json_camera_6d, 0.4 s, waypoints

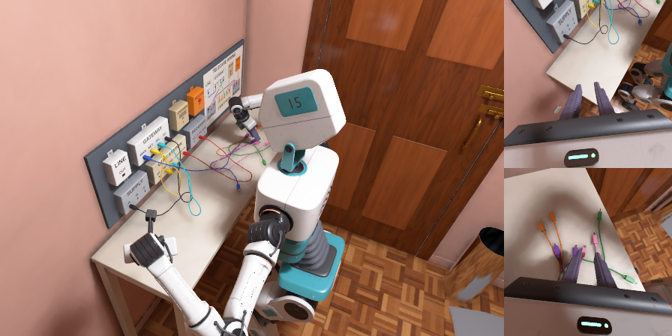R 18 -160 1783, 36 48 80, 58 56 -59, 31. L -287 243 1037, -20 23 95, 97 -12 23, 31. Base. Camera 1117, 6 -75 -66
{"right": {"position": [0.018, -0.160, 1.783], "rotation": [0.731, -0.678, 0.080, 0.583, 0.559, -0.590], "gripper": 0.031}, "left": {"position": [-0.287, 0.243, 1.037], "rotation": [-0.163, -0.967, 0.195, 0.967, -0.118, 0.226], "gripper": 0.031}, "base": [0.000, 0.000, 0.000]}

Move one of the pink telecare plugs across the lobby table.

{"right": {"position": [0.036, -0.144, 1.825], "rotation": [0.755, -0.653, 0.060, 0.549, 0.579, -0.603], "gripper": 0.026}, "left": {"position": [-0.287, 0.243, 1.037], "rotation": [-0.164, -0.967, 0.195, 0.967, -0.118, 0.225], "gripper": 0.031}, "base": [0.000, 0.000, 0.000]}
